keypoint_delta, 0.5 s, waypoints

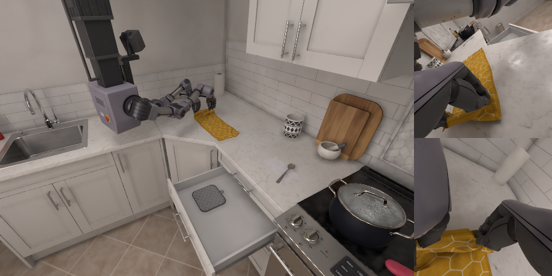R 4 699 1588, -1 100 0, 21 0 98, 0, tips 15 39 125, 21 52 126, 5 51 126, -11 47 121, -28 49 109. L -123 695 1525, 7 99 -10, -57 12 81, 0, tips 14 -43 124, 21 -50 125, 5 -50 126, -11 -47 121, -28 -48 109. Base. Camera 1052, -1 53 85, 100 3 0

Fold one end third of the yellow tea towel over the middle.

R500500499499501501499500501t503524490i499485494m500494497r500500500l500500500 L500500499499501501499501501t503481491i499512495m500507496r500500500l500500500 B467403484
